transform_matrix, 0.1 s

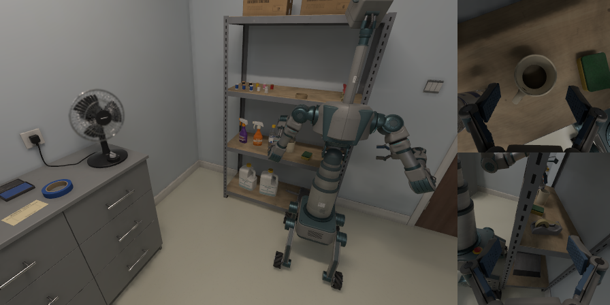R 279 -287 201, 16 96 -23, 94 -8 34, 96. L 433 307 130, 45 -23 -86, -46 -89 0, 96. Base. Camera -1296 172 893, 82 32 -48, 37 -93 1
right matrix: -0.306 0.938 0.162 0.279 0.271 -0.078 0.959 -0.287 0.913 0.337 -0.231 0.201; gripper: 0.096
left matrix: 0.767 -0.460 0.447 0.433 -0.399 -0.888 -0.229 0.307 0.502 -0.003 -0.865 0.130; gripper: 0.096
base: 0.000 0.000 0.000

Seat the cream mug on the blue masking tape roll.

right matrix: -0.307 0.938 0.162 0.279 0.271 -0.077 0.959 -0.287 0.912 0.338 -0.231 0.201
left matrix: 0.769 -0.460 0.443 0.433 -0.400 -0.888 -0.227 0.307 0.498 -0.002 -0.867 0.128
